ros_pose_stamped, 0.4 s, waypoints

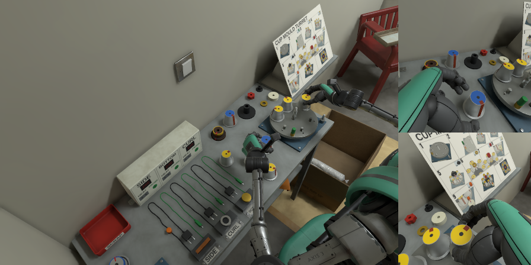R 517 -171 118, 58 42 -70, 59 -81 0, 36, tips 15 20 124, 24 70 125, 7 72 125, -10 42 56, -22 42 51. L 450 148 133, 0 -71 -71, -100 1 0, 54, tips 15 -12 124, 24 -81 125, 7 -82 125, -10 -41 66, -21 -39 59. Base. Camera 49 647 1000, 55 -30 -78, -58 -81 -10
right_pose: {position: {x: 0.5175, y: -0.1714, z: 0.1180}, orientation: {x: -0.877, y: -0.284, z: -0.368, w: 0.120}}
right_gripper: {position: 0.0357}
right_thumb: {thumb_x: 0.0146, thumb_y: 0.0203, thumb_z: 0.1242}
right_index: {index_x: 0.0240, index_y: 0.0696, index_z: 0.1253}
right_middle: {middle_x: 0.0066, middle_y: 0.0724, middle_z: 0.1252}
right_ring: {ring_x: -0.0103, ring_y: 0.0422, ring_z: 0.0560}
right_little: {little_x: -0.0220, little_y: 0.0419, little_z: 0.0507}
left_pose: {position: {x: 0.4499, y: 0.1476, z: 0.1325}, orientation: {x: 0.651, y: -0.656, z: 0.270, w: 0.270}}
left_gripper: {position: 0.0544}
left_thumb: {thumb_x: 0.0152, thumb_y: -0.0120, thumb_z: 0.1241}
left_index: {index_x: 0.0236, index_y: -0.0810, index_z: 0.1252}
left_middle: {middle_x: 0.0066, middle_y: -0.0817, middle_z: 0.1249}
left_ring: {ring_x: -0.0103, ring_y: -0.0407, ring_z: 0.0662}
left_little: {little_x: -0.0213, little_y: -0.0392, little_z: 0.0591}
base: {forward: 0.0000, left: 0.0000, turn_left: 0.000}

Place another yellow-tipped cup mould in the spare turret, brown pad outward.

right_pose: {position: {x: 0.5172, y: -0.1720, z: 0.1158}, orientation: {x: -0.882, y: -0.278, z: -0.364, w: 0.112}}
right_gripper: {position: 0.0211}
right_thumb: {thumb_x: 0.0185, thumb_y: 0.0514, thumb_z: 0.1151}
right_index: {index_x: 0.0215, index_y: 0.0552, index_z: 0.1214}
right_middle: {middle_x: 0.0059, middle_y: 0.0577, middle_z: 0.1194}
right_ring: {ring_x: -0.0105, ring_y: 0.0424, ring_z: 0.0559}
right_little: {little_x: -0.0216, little_y: 0.0419, little_z: 0.0505}
left_pose: {position: {x: 0.4499, y: 0.1475, z: 0.1324}, orientation: {x: 0.651, y: -0.657, z: 0.270, w: 0.270}}
left_gripper: {position: 0.0547}
left_thumb: {thumb_x: 0.0153, thumb_y: -0.0121, thumb_z: 0.1242}
left_index: {index_x: 0.0236, index_y: -0.0806, index_z: 0.1250}
left_middle: {middle_x: 0.0066, middle_y: -0.0809, middle_z: 0.1251}
left_ring: {ring_x: -0.0103, ring_y: -0.0407, ring_z: 0.0663}
left_little: {little_x: -0.0209, little_y: -0.0392, little_z: 0.0591}
base: {forward: -0.0001, left: 0.0000, turn_left: 0.000}
